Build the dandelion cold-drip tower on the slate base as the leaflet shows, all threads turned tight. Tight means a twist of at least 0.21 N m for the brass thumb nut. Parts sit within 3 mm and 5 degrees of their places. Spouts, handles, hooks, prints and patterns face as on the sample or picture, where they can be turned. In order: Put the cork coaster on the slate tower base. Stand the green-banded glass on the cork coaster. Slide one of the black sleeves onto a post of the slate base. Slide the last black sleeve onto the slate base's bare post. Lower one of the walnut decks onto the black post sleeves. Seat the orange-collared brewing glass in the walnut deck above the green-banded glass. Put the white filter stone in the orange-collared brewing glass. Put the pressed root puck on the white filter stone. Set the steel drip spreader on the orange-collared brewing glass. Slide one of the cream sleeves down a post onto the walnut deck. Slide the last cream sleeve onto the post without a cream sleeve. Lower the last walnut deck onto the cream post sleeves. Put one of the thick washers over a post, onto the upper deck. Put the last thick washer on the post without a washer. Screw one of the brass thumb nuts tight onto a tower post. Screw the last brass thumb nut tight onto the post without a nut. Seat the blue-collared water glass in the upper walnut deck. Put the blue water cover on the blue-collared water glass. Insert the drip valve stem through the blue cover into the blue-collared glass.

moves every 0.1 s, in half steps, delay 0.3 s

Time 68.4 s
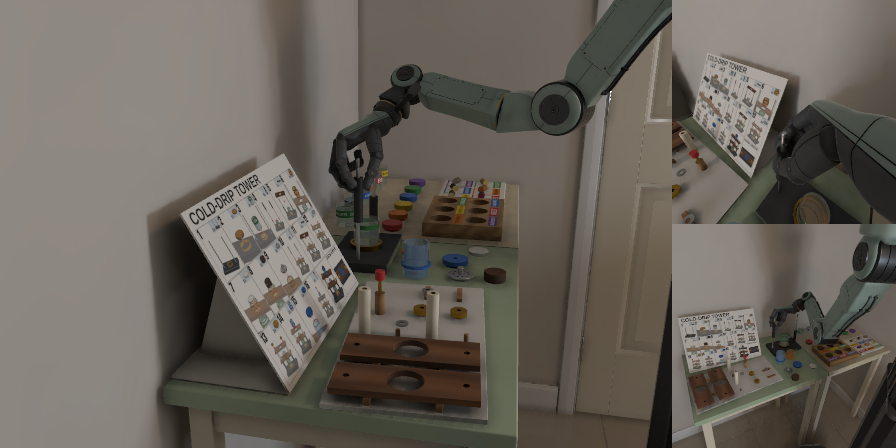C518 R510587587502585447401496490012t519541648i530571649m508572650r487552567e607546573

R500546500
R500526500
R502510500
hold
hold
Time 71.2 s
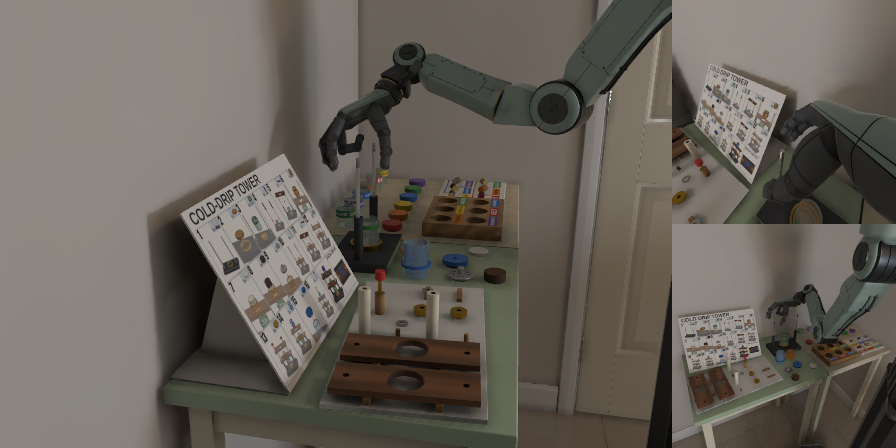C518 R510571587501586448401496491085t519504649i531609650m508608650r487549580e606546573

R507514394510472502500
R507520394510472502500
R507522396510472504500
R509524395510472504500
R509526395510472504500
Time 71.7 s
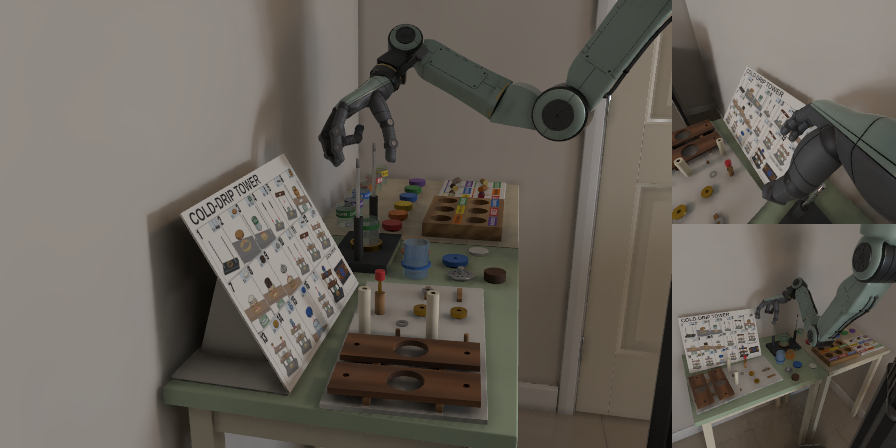C518 R512567564511590457405497469086t519503649i531609650m508609650r487549580e605547566

R507526396510474506500
R509528395508474506500
R510530397508472506500
R510530399508472508500
R510532399508474508500
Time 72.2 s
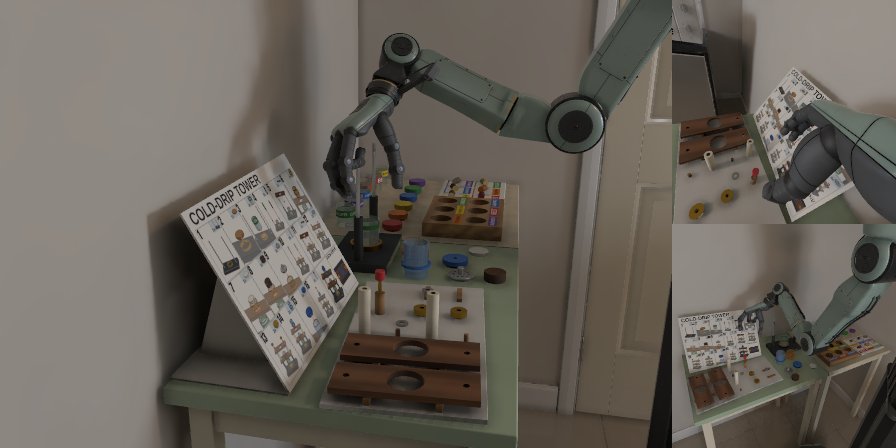C518 R514575535517594471416498445086t519503649i531609650m508609650r487549580e606550554

R510534399508474508500
R510536399508474508500
R512536399506474510500
R510538401506474510500
R510542403506474510500
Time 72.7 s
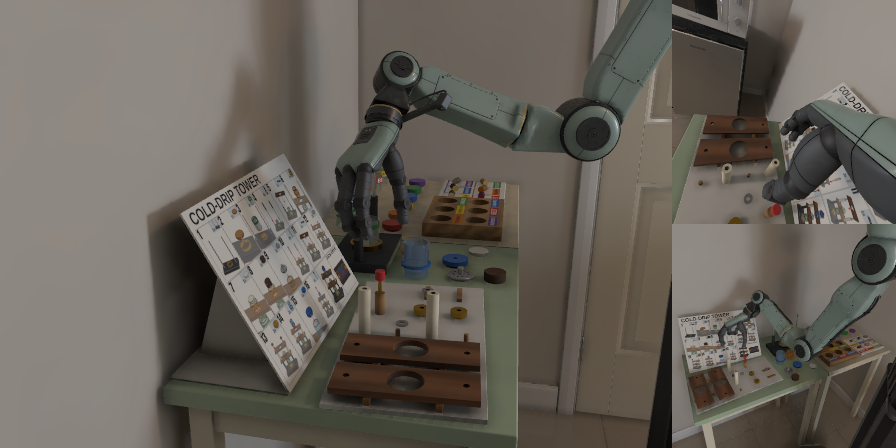C518 R517584508517597484434499425086t519503649i531609650m508609650r487549580e607552543

R510544405504474510500
R512548405504474510500
R510550409505474512500
R508556414503474512500
R509564422502476510500
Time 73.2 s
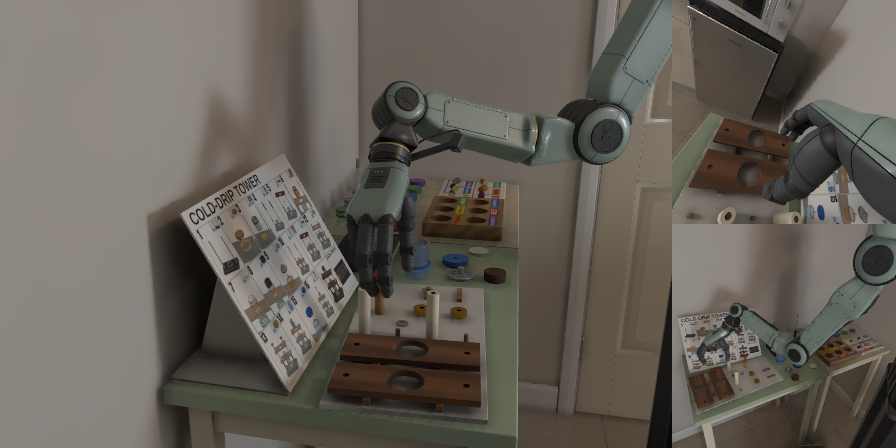C518 R520596481511599495455500411086t519503649i531609650m508609650r487549580e606551533

R507568432502478510500
R504562456500482510500
R501548478498488508500
R502526494
R500508500
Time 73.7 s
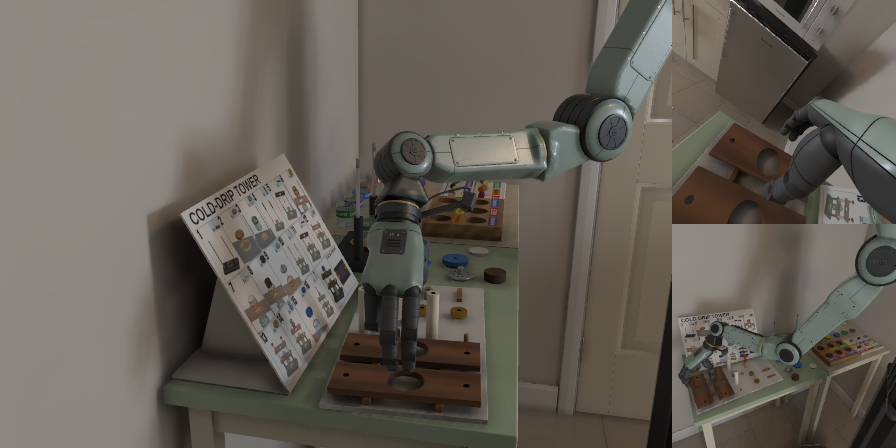C518 R522613460503600501477501403086t519503649i531609650m508609650r487549580e602548523

R500500502500500500500
hold
hold
R496514500
R494528500
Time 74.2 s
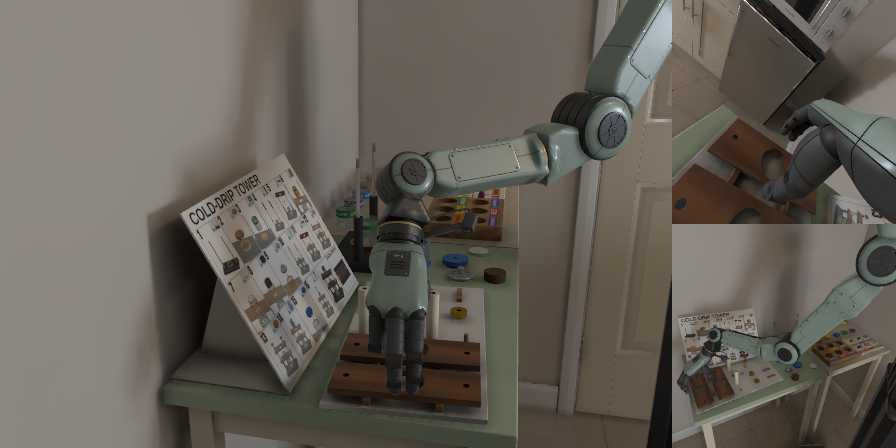C518 R522618458500600500481500402086t519503649i531609650m508609650r487549580e601547521

R496532500
R498528500
R502518500
hold
hold
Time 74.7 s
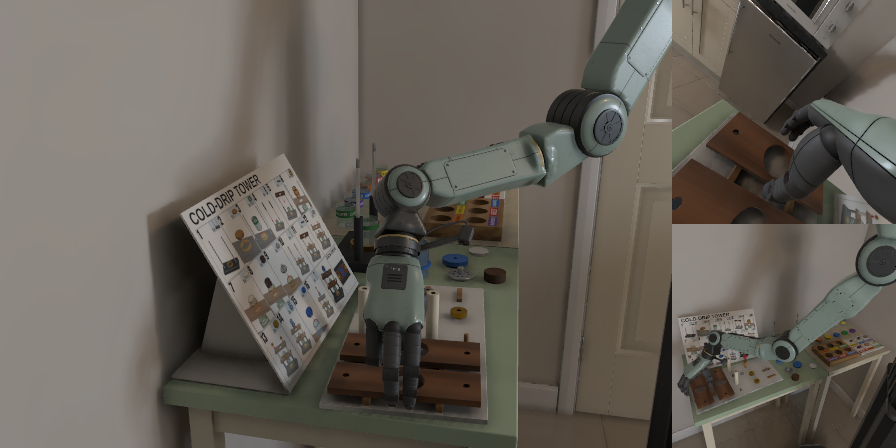C518 R521624458501600500481500402086t519503649i531609650m508609650r487549580e599545520

hold
R500500506t500502500i500498500m500498500
R500500510500500502500t500506500i500495500m500495500
R502500508i500495500
R502500504t500505500i500495500m500495500
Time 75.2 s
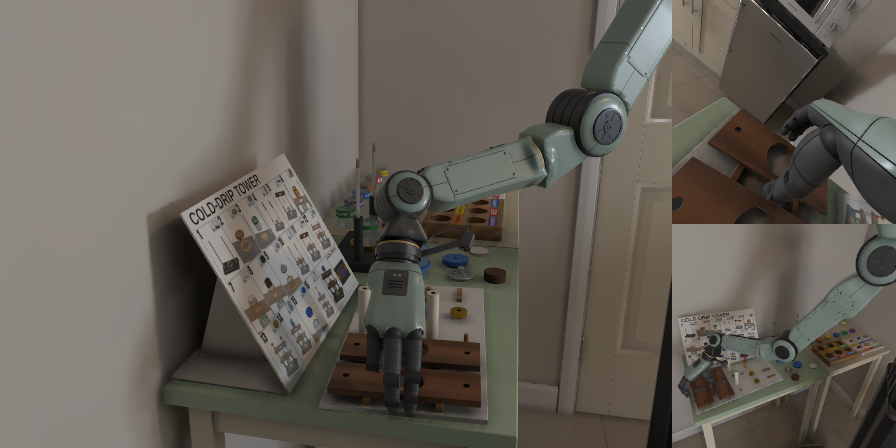C518 R522625458500600500481500402086t519504649i531609650m508609650r487549580e599545520

Rt500505500i500495500m500495500
Ri500495500m500495500
Rt500499500i500495500m500495500
Rt500507500i500497500m500497499r500500499
Rt501517499i499494500m500494499r500500496
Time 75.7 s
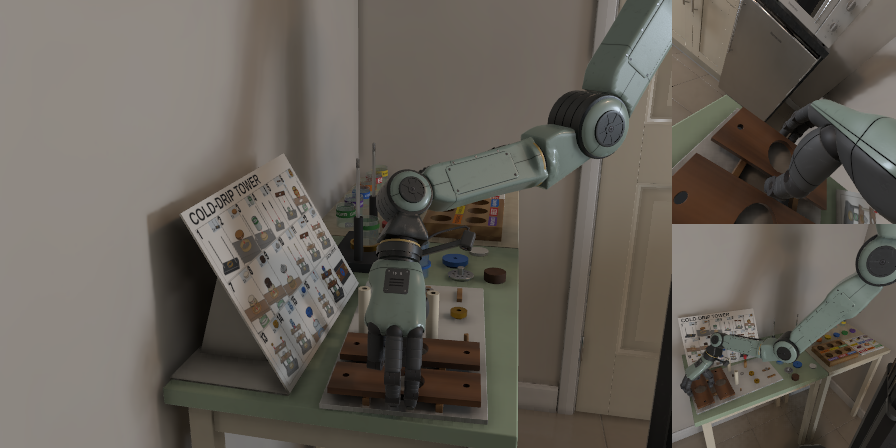C518 R522625459499600500481500402072t519510649i531601650m508602650r487549580e600546521

Rt502526498i499492500m500492499
Rt502523498i499491500m500491499r500500496
Rt501523498i499488499m499488498r500500497
R500496500500502500500r500500497
R500476502500504500500r500500497
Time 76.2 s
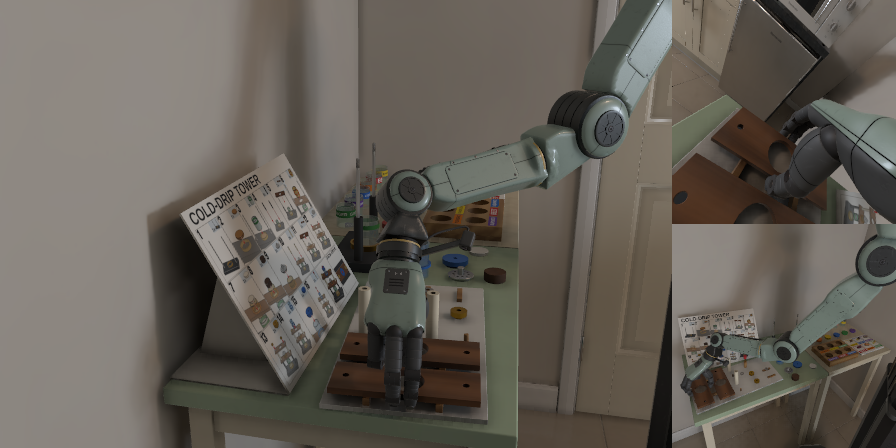C518 R522625459499600500481500402069t520513649i530600650m508600650r487549576e600546521

R500454508500506500500t501523497r500501497
R499436526500514500500
R500426542500520500500i500488499r500501497
R497424560500524500500
R495430572500526498500
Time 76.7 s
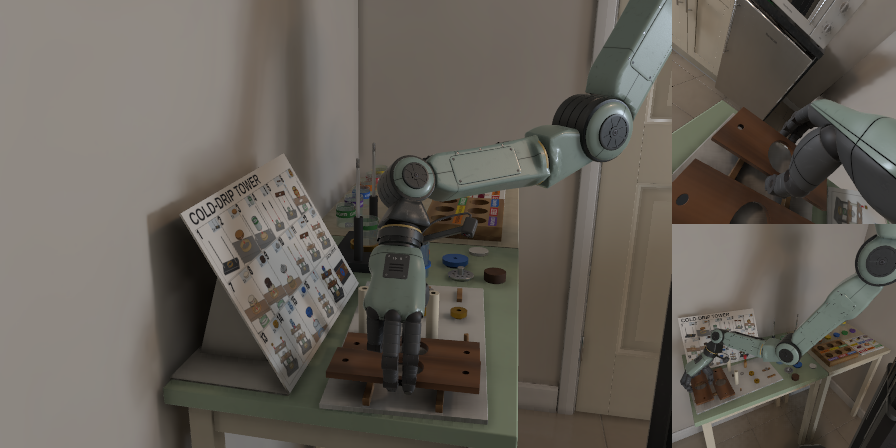C518 R522618461499600500477500403068t519512649i530600650m508600650r487549571e602547522

R496436582500528498500m500489498r500501498
R496440586500528500500
R496446588500528500500
R496448590502528498500
R496450592502528498500
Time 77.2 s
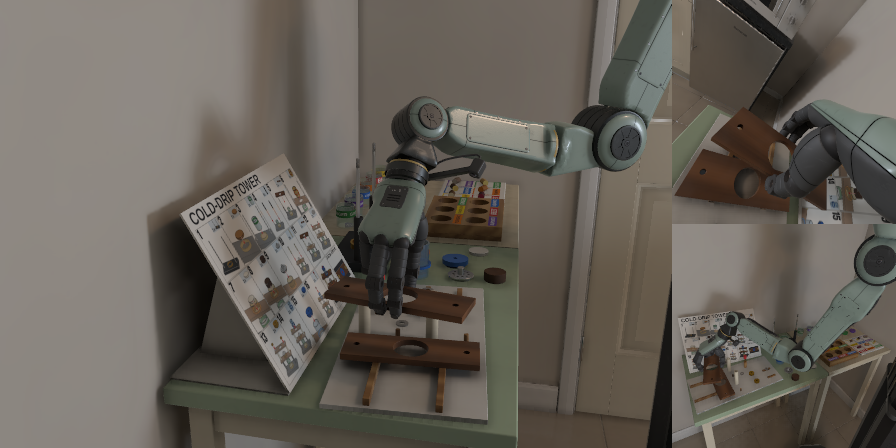C518 R521599479499600499454499411068t519512649i531600650m508600650r487551568e612553530

R494452594502530498500
R494456596502530498500
R494458598500530500500
R494460598500528500500
R494460598502528498500
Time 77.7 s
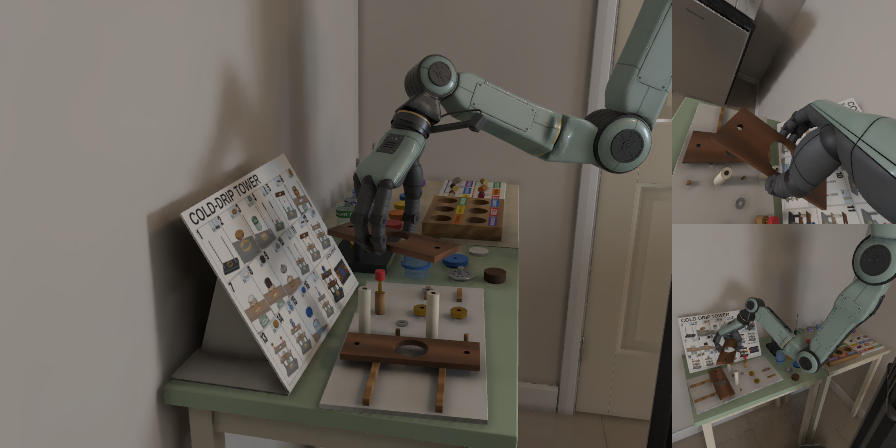C518 R520584505499600500432499427068t519512649i531600650m508600650r487551567e618556537

R494462598502530498500
R494466600502530500500
R494466600502530500500
R494466600502530498500
R494470600502530498500
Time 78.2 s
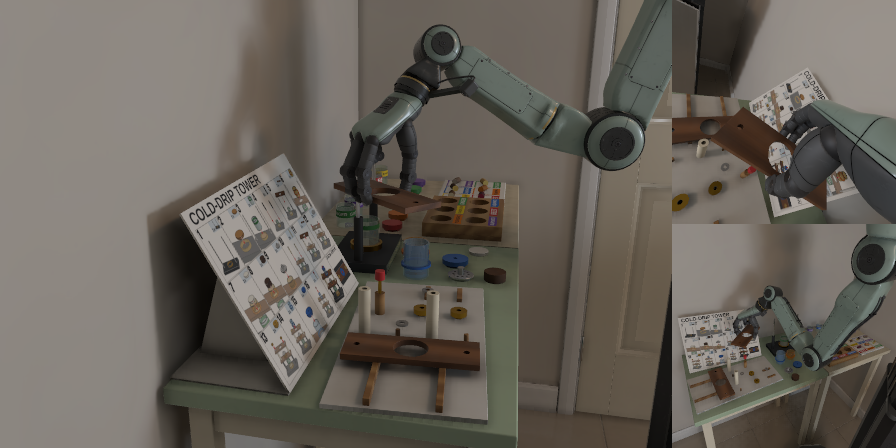C518 R519574531499600499414499449068t519512649i531600650m508600650r487551567e618556544

R494472602502530500500
R494474602502530500500
R494474602502530500500
R494478602502528500500
R494482602500530500500
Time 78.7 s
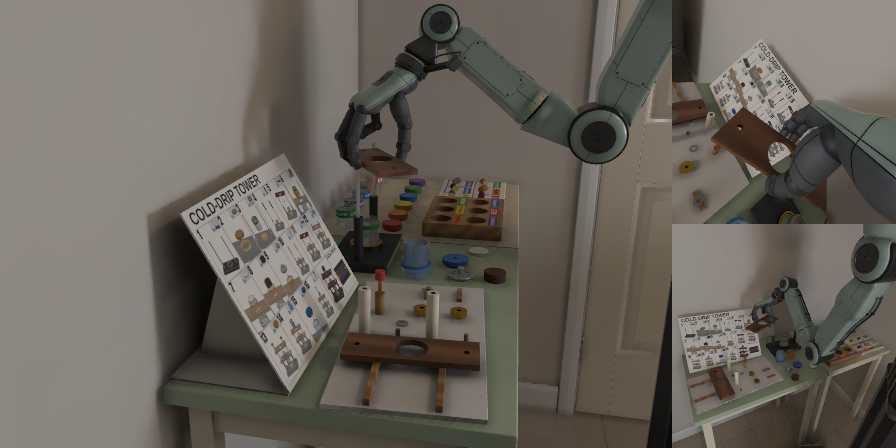C518 R517565559500600500403500475068t519512649i531600650m508600650r487551567e615555551

R494486602500530500500
R494494602502530500500
R494504602502530500500
R496516594502528500500
R497530570502522500500
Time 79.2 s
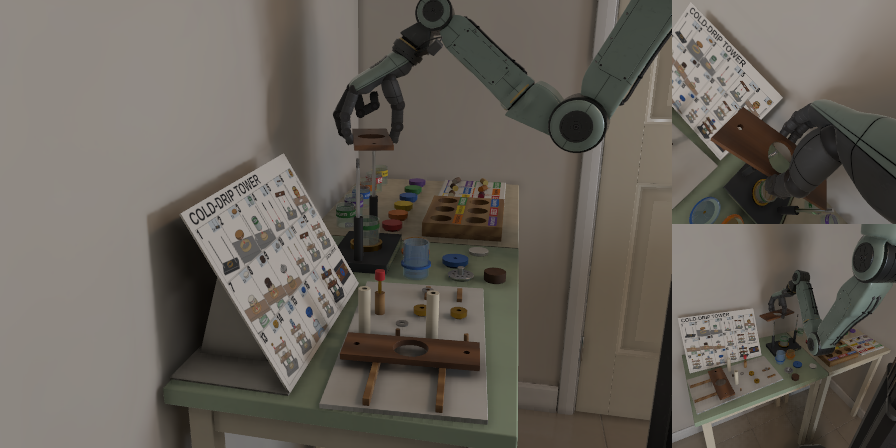C518 R516560588500600499400500503068t519512649i531600650m508600650r487551567e611552560

R498538538502514500500
R499528516502508500500
hold
hold
hold
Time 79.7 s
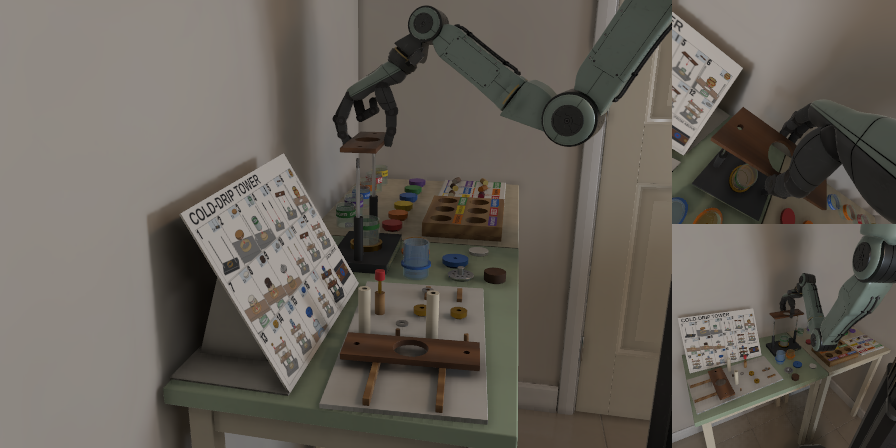C518 R515567607500600499403501524068t519512649i531600650m508600650r487551567e610550565

hold
R498504498502500500500
R498506494
R498508494502500500500
R500510498
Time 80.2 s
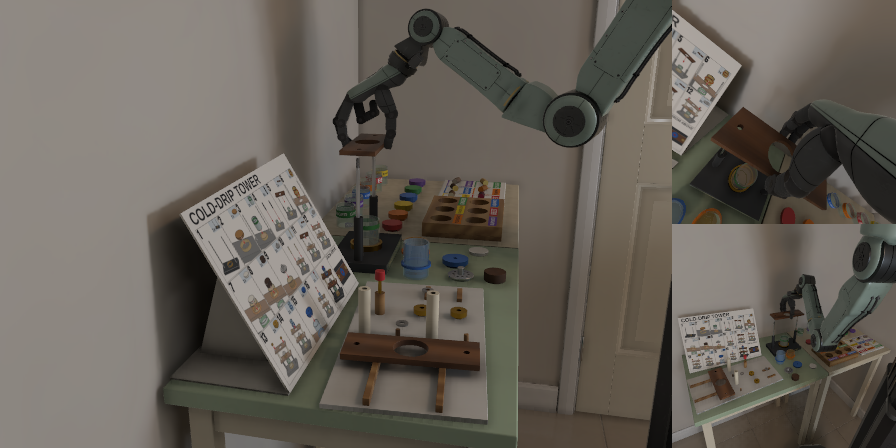C518 R515568607500600500403500524068t519512649i531600650m508600650r487551567e610550565

R500510500
R500510500
R500510500
R500510500
R500510500
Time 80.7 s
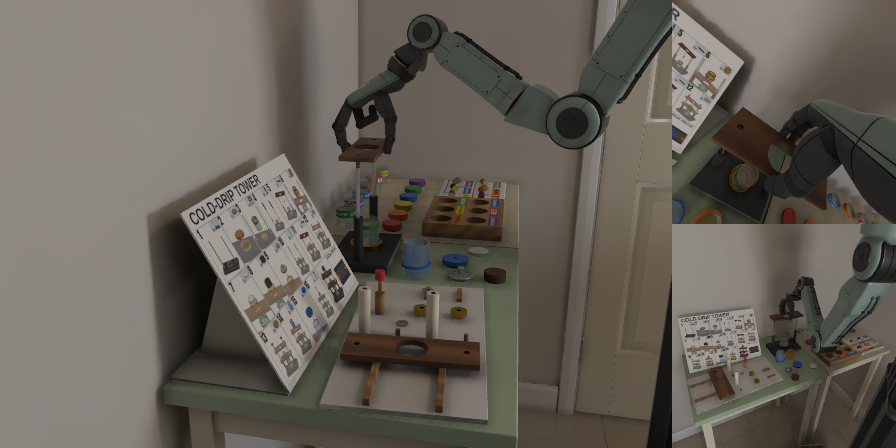C518 R514570606500600501403500524068t519512649i531600650m508600650r487551567e611551564

R500512498
R500510500
R500510500
R500510500
R502510500
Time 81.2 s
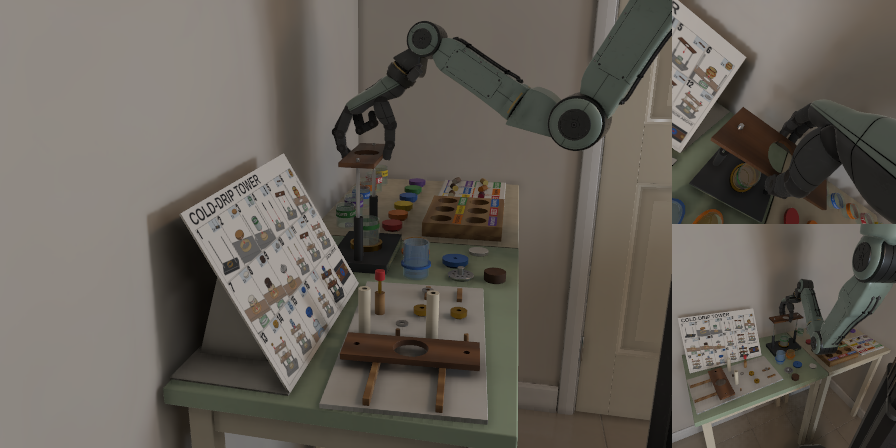C518 R514574606500600501403500524068t519512649i531600650m508600650r487551567e612551563

R502506500
hold
hold
R500516498
R500536498
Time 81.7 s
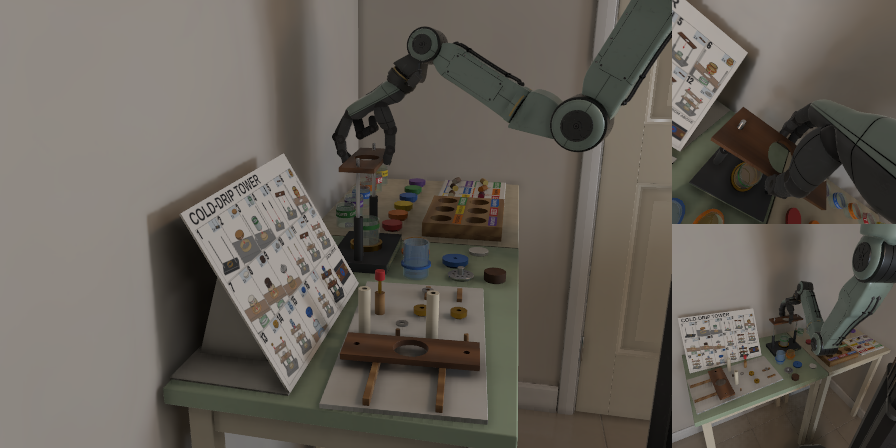C518 R514576606500600501403500524068t519512649i531600650m508600650r487551567e613552563

R500550500
R500556500
R502560500
R500560500
R500554500
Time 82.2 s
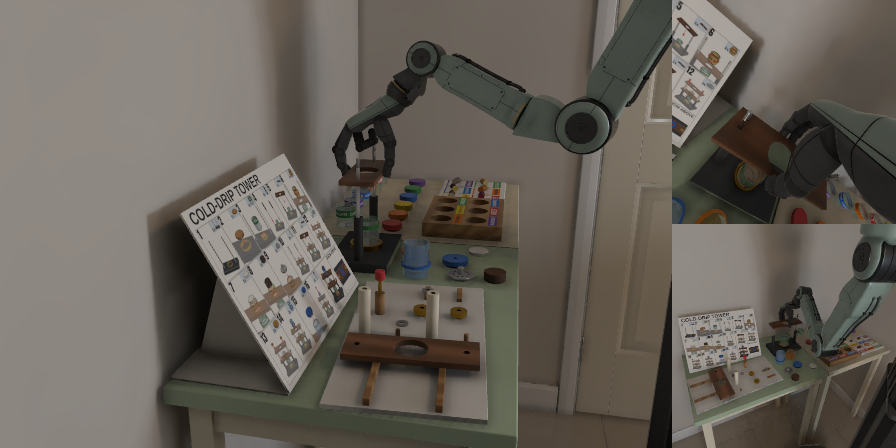C518 R514584606500600501403500524068t519512649i531600650m508600650r487551567e615553562

R500546500
R502532500
R502518500
R500508500
hold
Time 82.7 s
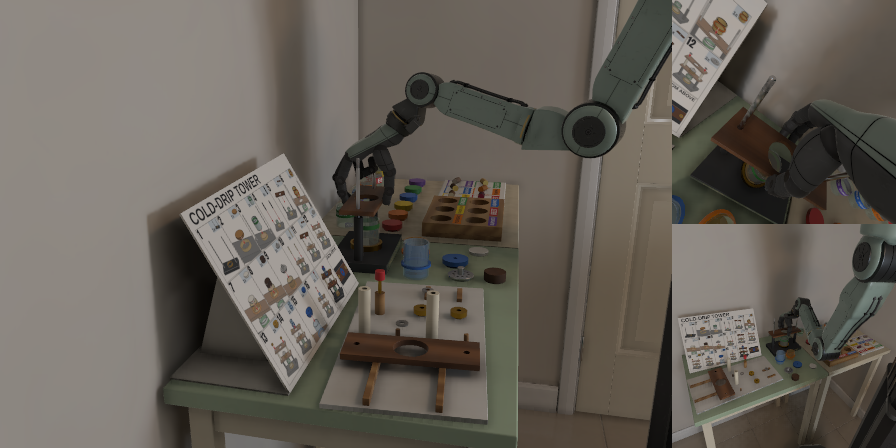C518 R514599606500600501403500524068t519512649i531600650m508600650r487551567e618554560

hold
Rt501512499i499494499m500494499
Rt500501500i500500501m500499500
Rt500499500i500501500m500501500
Rm500501500
Ri500501500m500501500
Rt500499500i500501500m500501500
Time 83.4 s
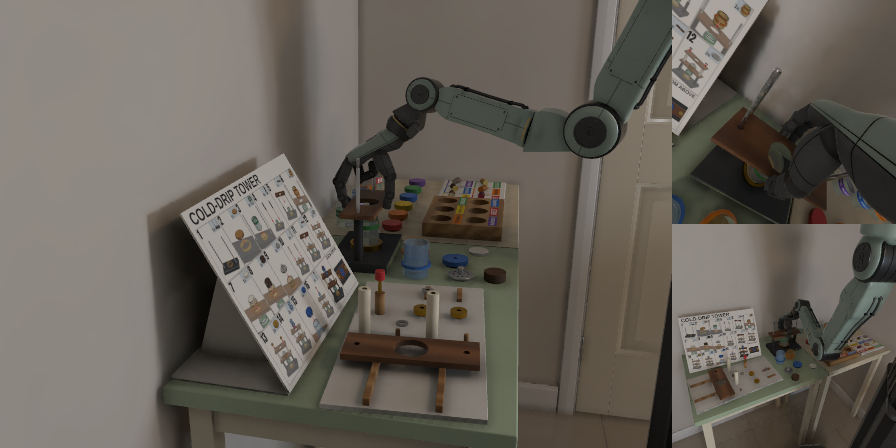C518 R514601606500600501403500524070t519511649i531600650m508600650r487551567e618554560

Rt500495500i500505500m500505500r500500501
Rt500493500i500506500m500507500r500498506
Rt500495500m500505500r500497508
Rt500498500i500502500r500498508
R500496500r500500506
R500486500r500500504
R500478500r500500503
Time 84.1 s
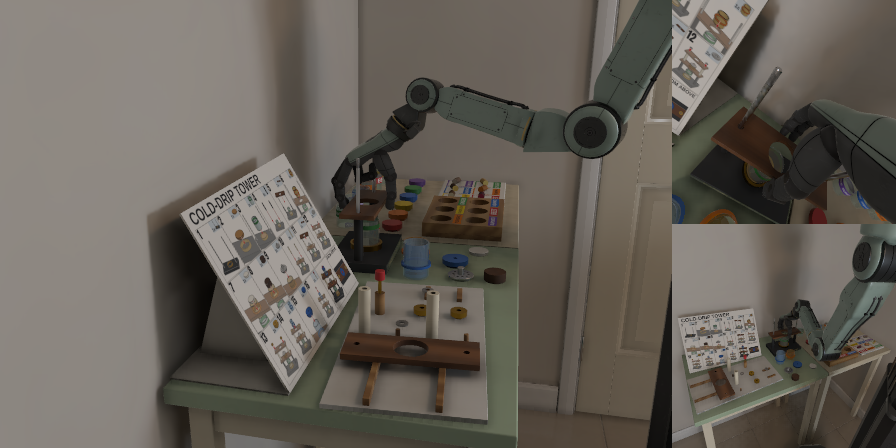C518 R514601606500600501403500524084t519504649i531607650m508608650r487549572e618554560

R500474500
R500478500
R500488500
hold
hold
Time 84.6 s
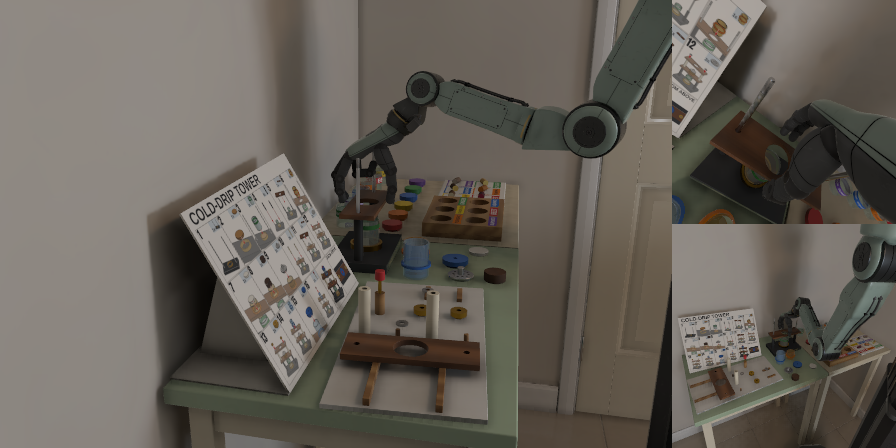C518 R514597606500600501403500524085t519504649i531608650m508608650r487548579e618554560

hold
R514492495500492500500t500504500i500497500m500497500
R526486489500480502500t500505500i500494500m500495500
R535486486500472502500t500505500i500496500m500495500
R543490484500468500500t500505500i500496500m500495500
R545494482498466500500t500505500i500496500m500495500
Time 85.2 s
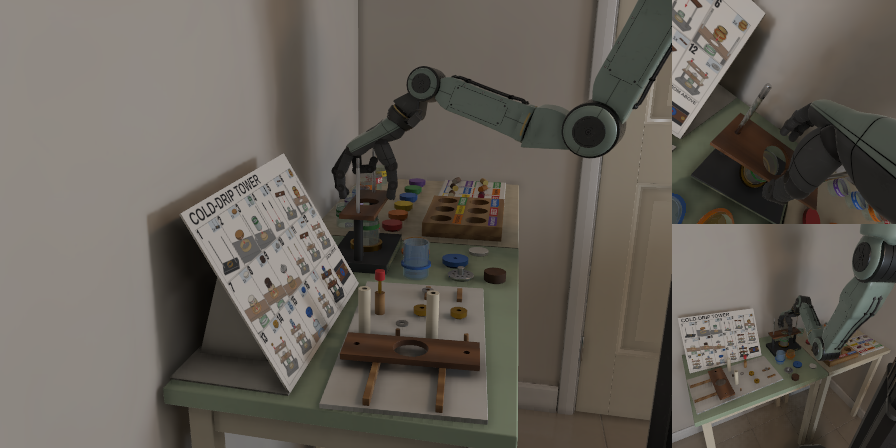C518 R516595606500600501402500522084t519505649i531607650m508607650r487548580e618554560

R545498482498466500500t500504500i500496500
R547502484500466500500t500503500i500499500
R547508484500466500500t501510500i500495500m500495499r500500497
R545512484498466498500t501500500i500499500m500499500r500500501
R543520484498464498500t500499500r500500501
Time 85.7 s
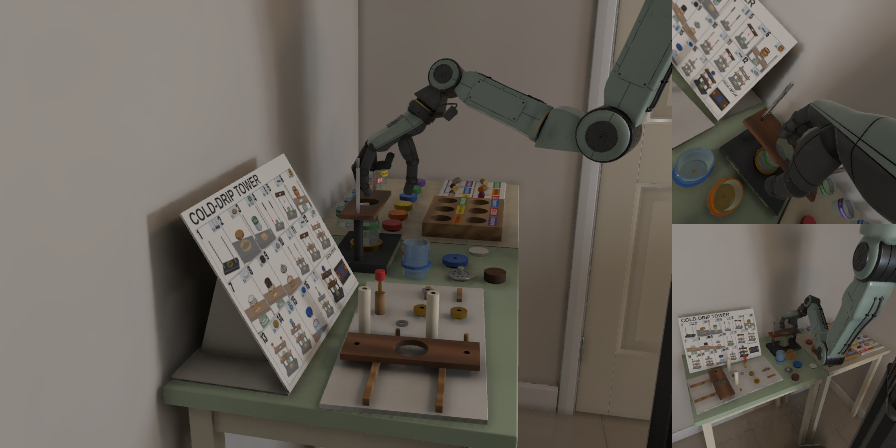C518 R527592602498600501400498492068t519512649i531600650m508599650r487548580e625556559

R537530484500464498500
R531540487500466498500m500501500
R518556491500470496500
R506568496498474496500
R498564500498482498500
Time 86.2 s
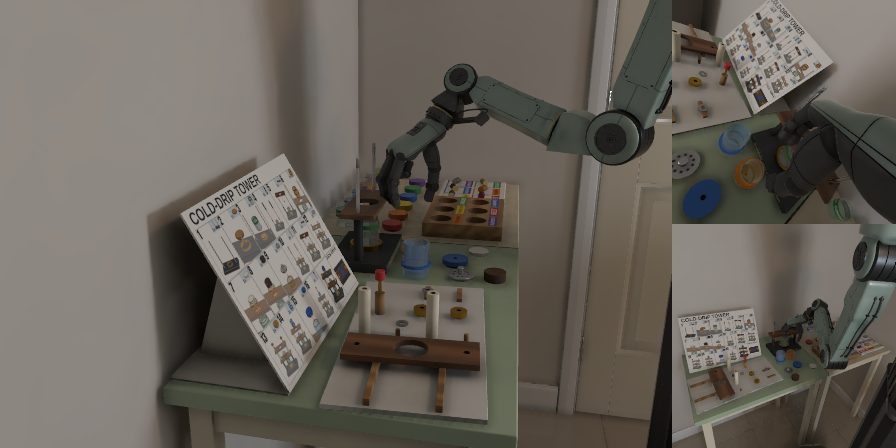C518 R539597597498600501408498460064t520515649i531598650m508598650r487548580e630558559

R496550500500492498500
R498526500
hold
hold
R500514500
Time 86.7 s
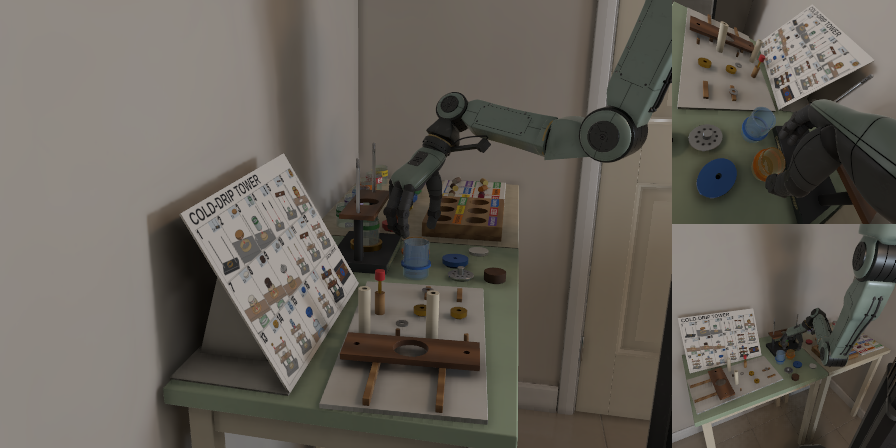C518 R541613596500600500419500442065t520514649i531598650m508598650r487548580e627557561

R498530500
R498534500
R500530500
R502518500
hold
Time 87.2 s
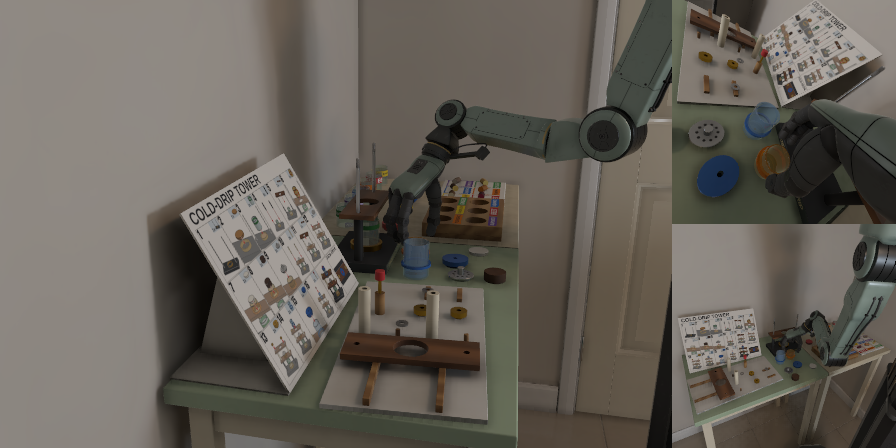C518 R541617596500600500419500442065t520514649i531598650m508598650r487548580e627557561

hold
hold
Rt500504500i500497500m500496500
Rt500505500i500495500m500495500
Rt500505500m500495500
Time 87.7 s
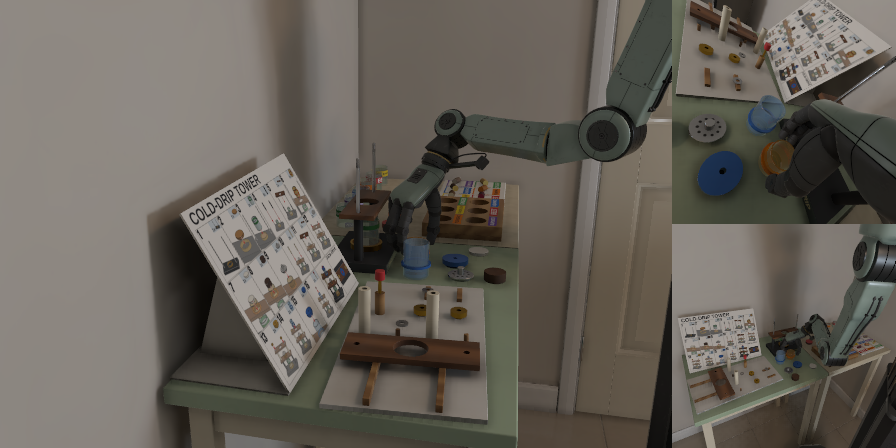C518 R541621596500600500419500442065t520514649i531598650m508598650r487548580e627557561

Rt500504500i500495500m500495500
Rt500504500i500494500m500495500
Rt500504500m500495500
Rt500504500i500494500m500495500
Rt500499500i500499500m500499500
Rt500505499i500497499m500498499r500500499
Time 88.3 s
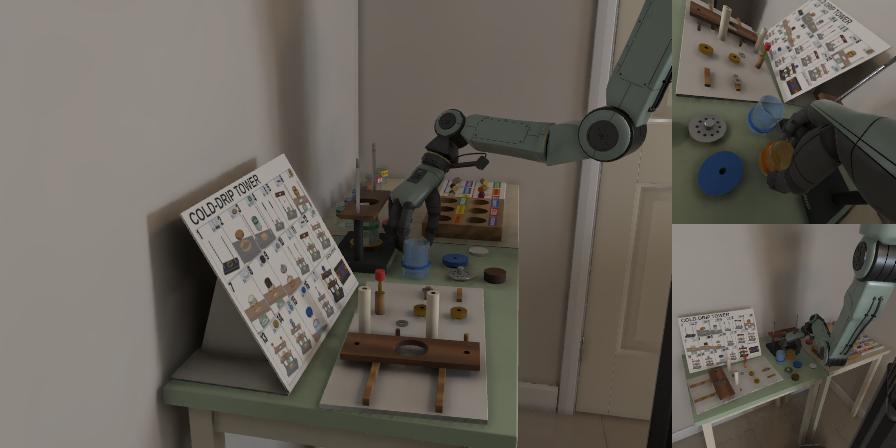C518 R541621596500600500419500442051t520521649i531591650m508590650r487548580e627557561

Rt501512498i499495499m500496498r500500496
Rt501517497i499493498m500494498
Rt501515498i499493499r500500496
Rt501515498i499492499m500492499r500500497
Rr500500497
Rm500492498r500500497
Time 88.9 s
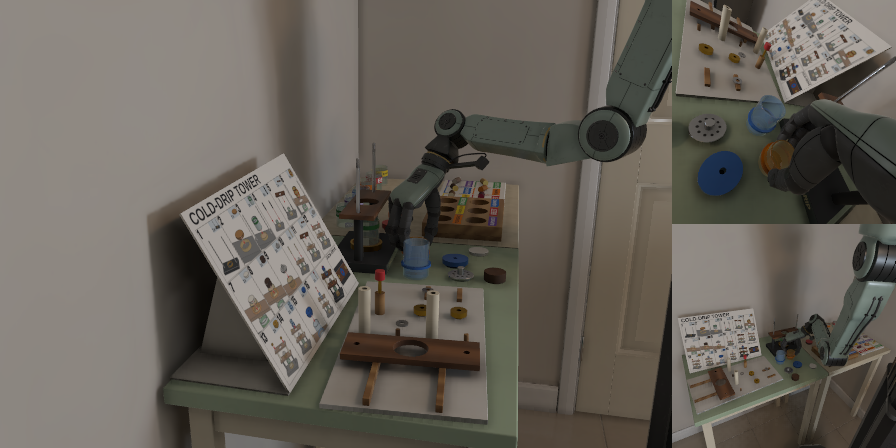C518 R541621596500600500419500442046t520523648i531588650m508588649r487548577e627557561

Rr500501497
hold
R500488500r500501497
R500464500
R498438500500502500500
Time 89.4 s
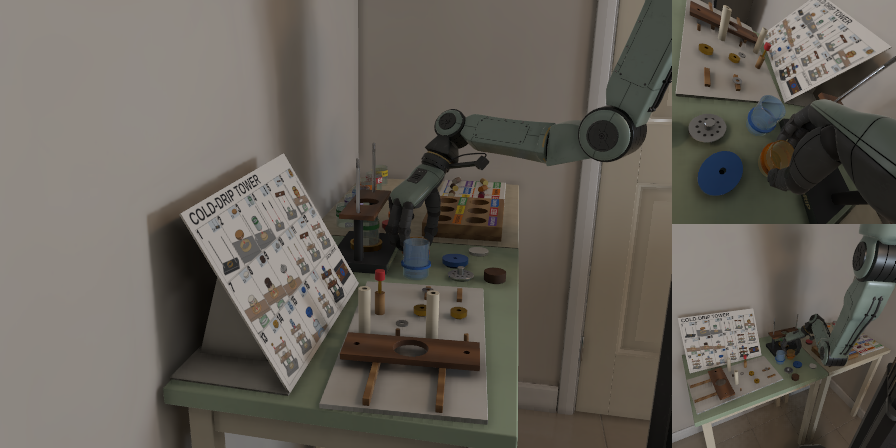C518 R541621596500600500419500442045t520523649i531587650m508587650r487549571e627557561

R492416502500506500500t500516497r500501498
R484404505500508500500
R476402509500508500500
R463410516500508500500r500501499
R445420522498510500500
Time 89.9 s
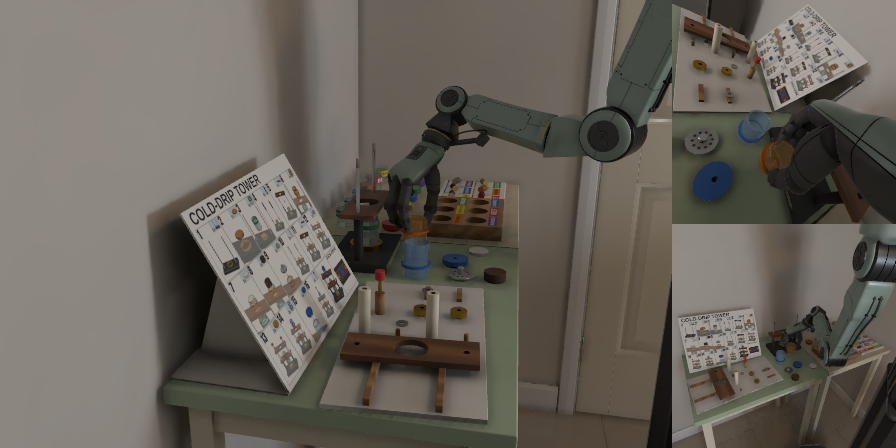C518 R540606596500600500417500445045t520523649i531587650m508587650r487550568e627557561

R429440527498510500500
R417468532500510500500
R423494529500510500500
R445514522500508500500
R469518513
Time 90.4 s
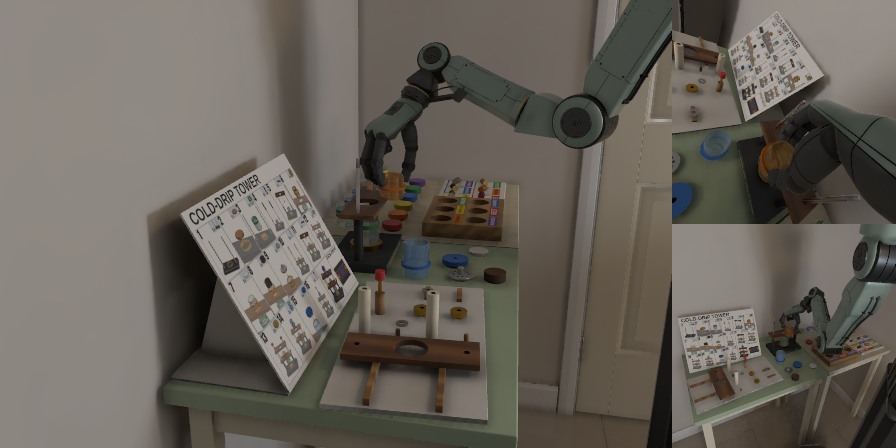C518 R525585602500600500412500452045t519523649i531587650m508587650r487551567e616552568

hold
hold
hold
R500500500
R498502500500502502500
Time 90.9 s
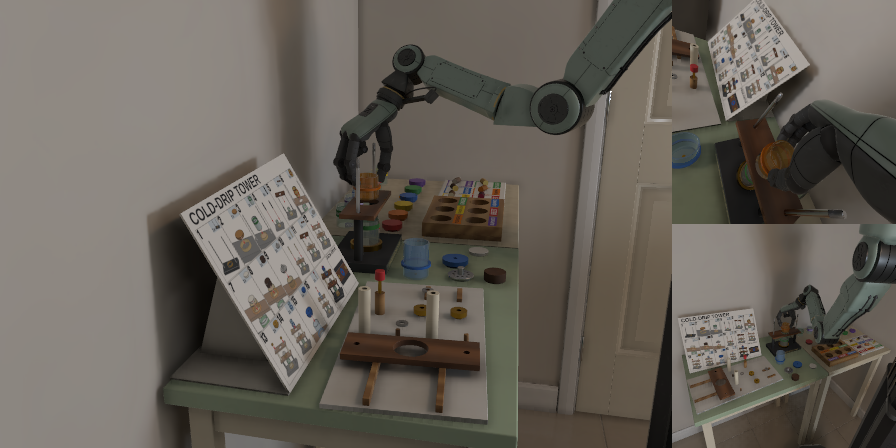C518 R515587606500600500410500456045t519523649i531587650m508587650r487551567e607546574

R498506500
R500510500
R500510500
R500510500
R500510498
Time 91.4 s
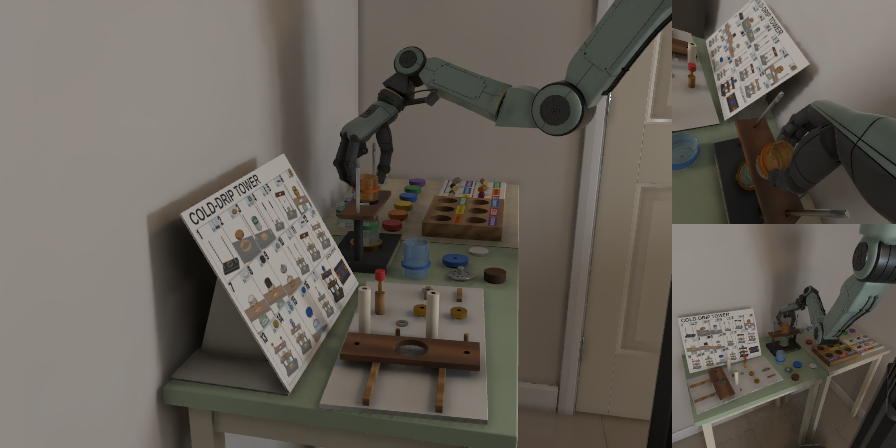C518 R514588606499600500410499457045t519523649i531587650m508587650r487551567e608546573

R500510498502500500500
R500508500
R500508500
R502510500
R502510500
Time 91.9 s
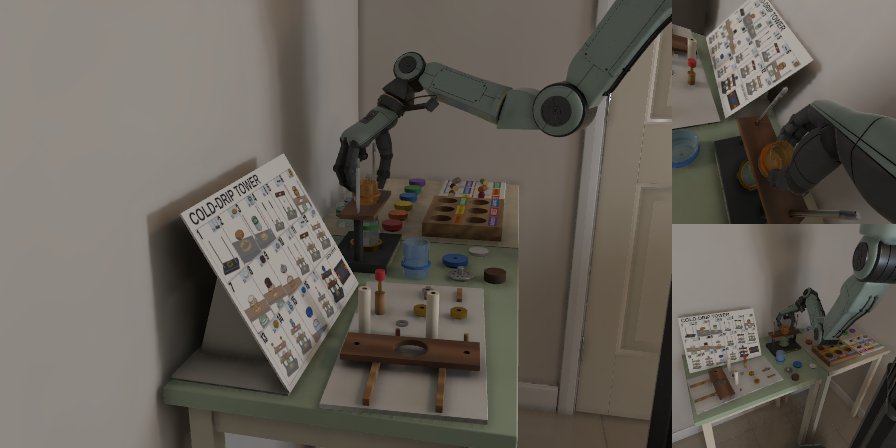C518 R514591606499600501410500457045t519523649i531587650m508587650r487551567e608547573

R500510500
R500510500
R500510500
R500506500
hold
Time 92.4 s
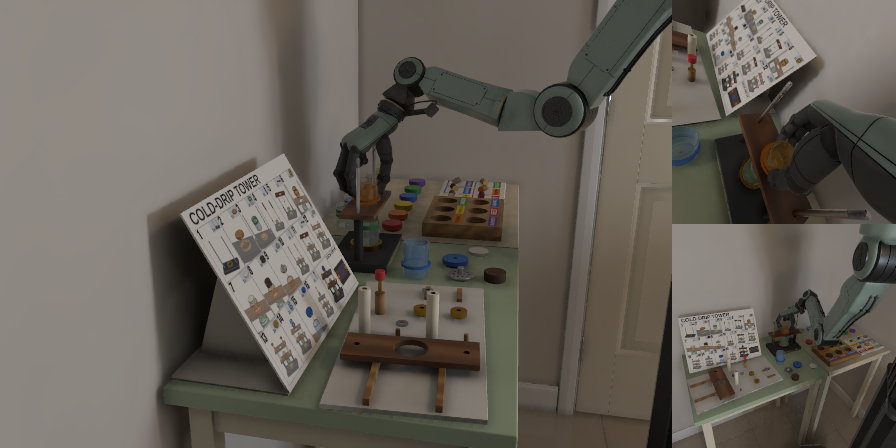C518 R514594606499600501410500457045t519523649i531587650m508587650r487551567e608547572

R500500498t502515497
hold
hold
R500500500t500508499i500496499m500496499
Rt499500500i500499500m500500501
Rt499500500i500501500m500501500
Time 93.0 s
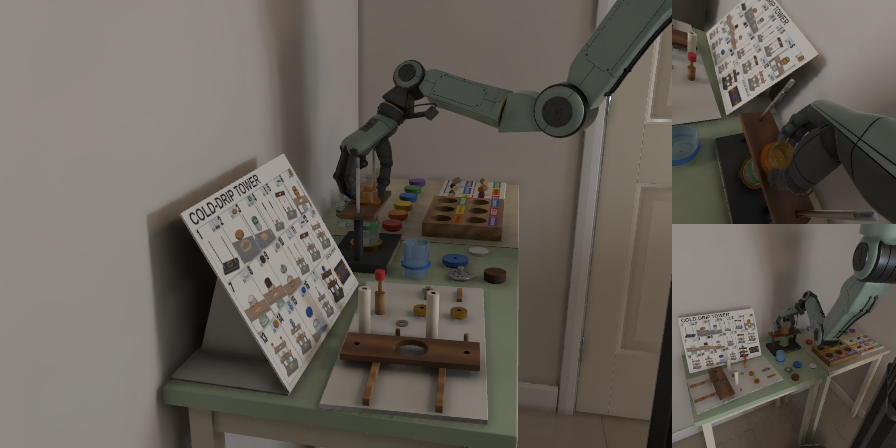C518 R514595606499600501410500457045t520523648i531587650m508587650r487551567e608547572

Rt499500500
Rt500499500i500501500m500501499
Ri500501500m500501500
Rt500495500i500506500m500506500r500500501
Rt500493500i500509500m500508500r500498506
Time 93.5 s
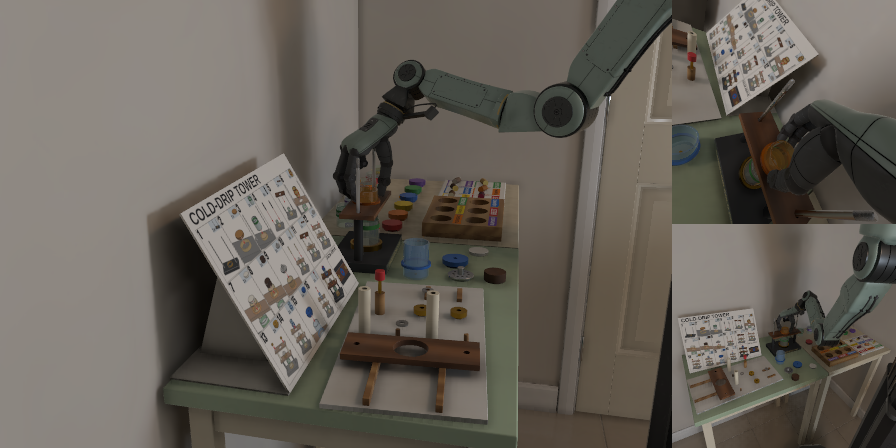C518 R514595606499600501410500457049t519521649i531589650m508589650r487551567e608547572

Rt500495500r500497509
Rt500498500i500503500r500498509
Rr500499506
Rr500500504
R500494500
R500484500
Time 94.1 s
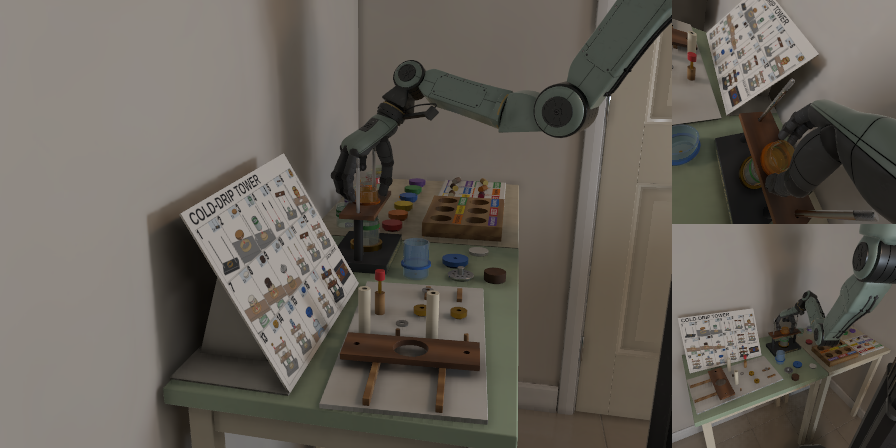C518 R514595606499600501410500457063t519515649i531597650m508597650r487549575e608547572

R500474500
R500468500
R500472500
R500486500
hold
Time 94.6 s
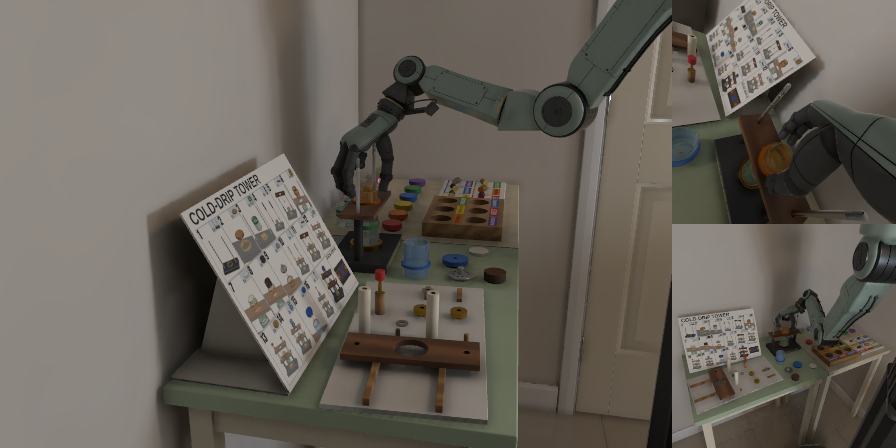C518 R514592606499600501410500457063t519515649i531597650m508597650r487549579e608547572

hold
hold
Rt500497501i498504501m499494498
Rt500489501i495514501m498479487
Rt500481500i493518500m498463466
Rt500478499i493521498m500464450
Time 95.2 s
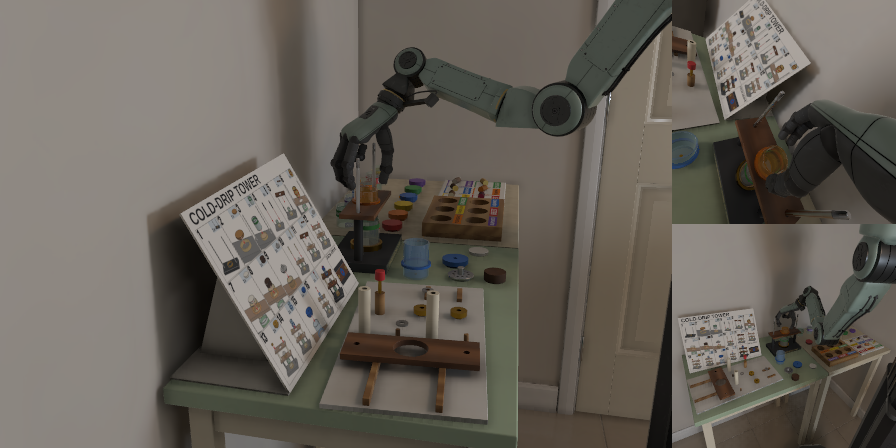C518 R514588606499600501410500457063t519515649i531597650m508597650r487549579e608546573

Rt500483498i493515497m500480459
Ri497508498m501493476
Ri497502499m501499490
Rm501499495
R504498500t501501500i499498500
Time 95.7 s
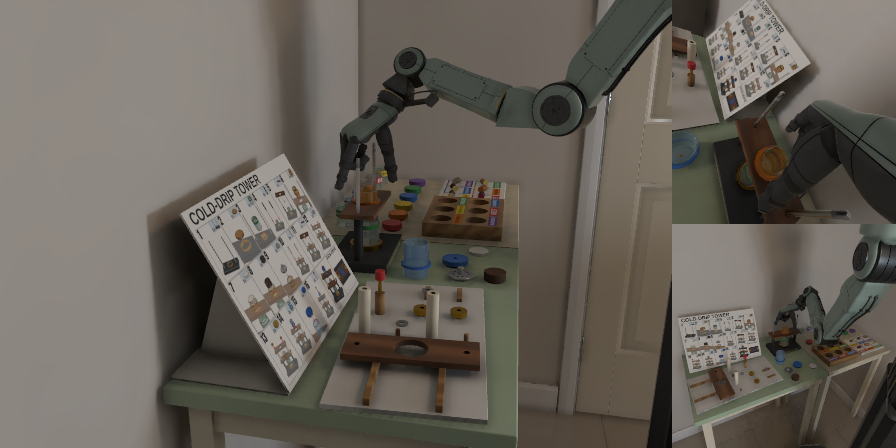C518 R514588606499600501410500457081t519489648i521624649m507554596r487549579e608546573

R524488501500504500500t501504501i500494501
R548480502500508500500t500507501i500492501
R566484501498508500500t500510501i500491501
R572494501498508498500t500511500i500490500
R574504501500510498500t500511500i500490500
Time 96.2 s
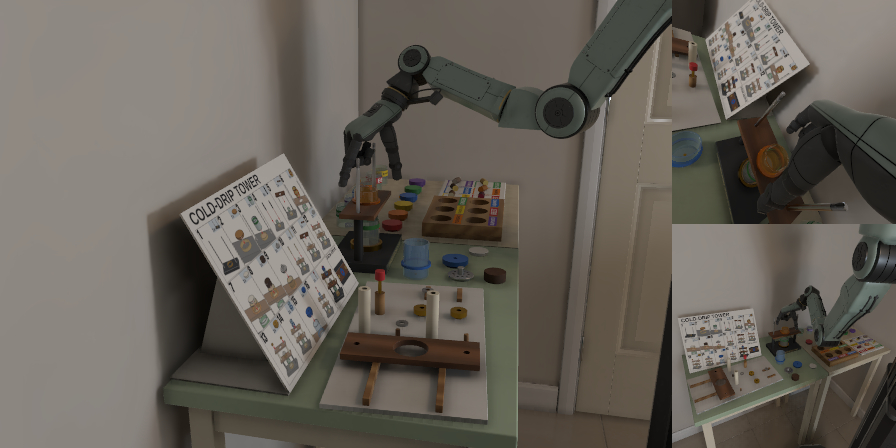C518 R518587607499600501409500459077t520490648i520620649m508553589r487549579e609547572

R574510503500510498500t500510500i500490500
R572514503500508498500t500509499i500490495
R572518503500508500500t500510493i500489489
R572522503498510500500t501511486i502490484
R570526503498510498500t502510484i501496492
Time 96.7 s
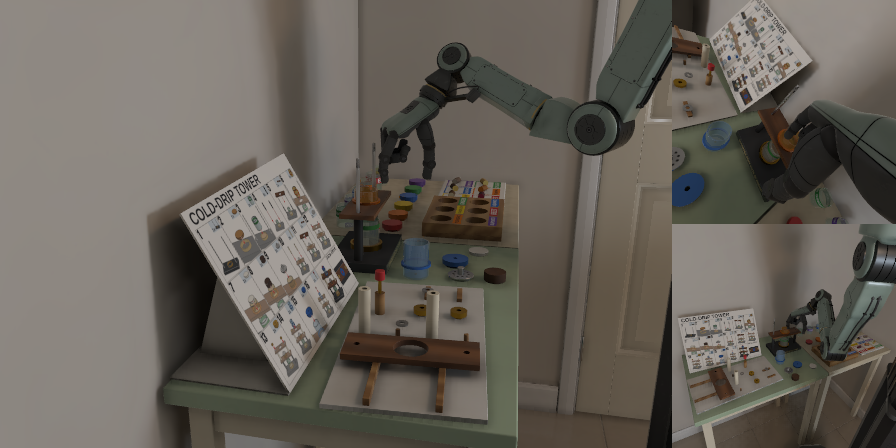C518 R538586607499600501406500467053t520507649i520604650m508552589r487549579e623554566

R566530501500508498500t501504490i501497492
R564536501500508498500t500504494i501497495
R562540501500508498500t500501496i501498495
R560544501500508498500t501501497
R554550502500508498500
